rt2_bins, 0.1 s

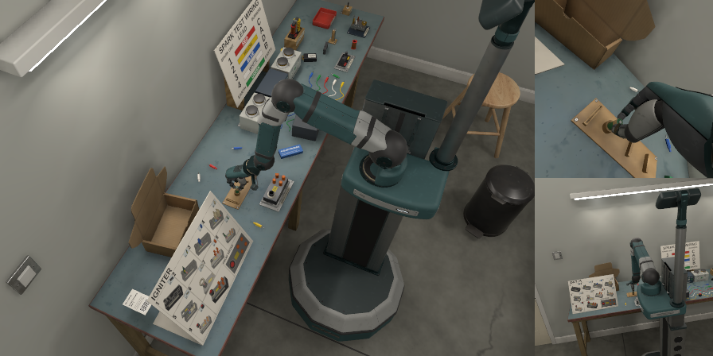R 119 -509 57, 0 0 -100, 9 -100 0, 3, tips 15 32 124, 16 57 125, 6 44 69. Base. Camera 1016 39 1614, -52 -24 -82, -41 91 0

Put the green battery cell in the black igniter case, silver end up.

0 128 128 131 128 128 128 255 128 128 128 128 128 128 128 128 127 128 128 128
